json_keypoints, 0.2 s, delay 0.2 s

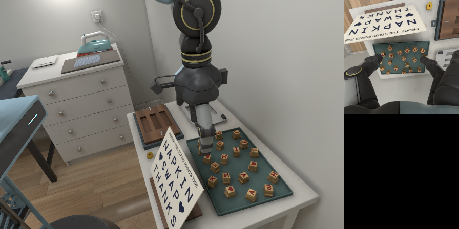R 650 11 162, -1 1 -100, -3 100 1, 101, tips 0 -63 176, 30 125 157, 0 61 178, -30 125 157. Base. Camera 583 -400 502, 1 82 -57, 99 -9 -12
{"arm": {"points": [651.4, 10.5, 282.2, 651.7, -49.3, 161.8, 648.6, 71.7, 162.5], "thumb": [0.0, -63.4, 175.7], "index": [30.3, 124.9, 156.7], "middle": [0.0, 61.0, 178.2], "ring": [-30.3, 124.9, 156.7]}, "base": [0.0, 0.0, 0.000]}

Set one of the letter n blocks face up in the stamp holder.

{"arm": {"points": [671.5, 16.2, 243.0, 664.6, -29.8, 122.8, 677.9, 63.1, 123.1], "thumb": [0.0, -53.1, 175.7], "index": [30.3, 124.1, 156.7], "middle": [0.0, 42.0, 172.2], "ring": [-30.3, 124.1, 156.7]}, "base": [-0.2, 0.0, 0.000]}
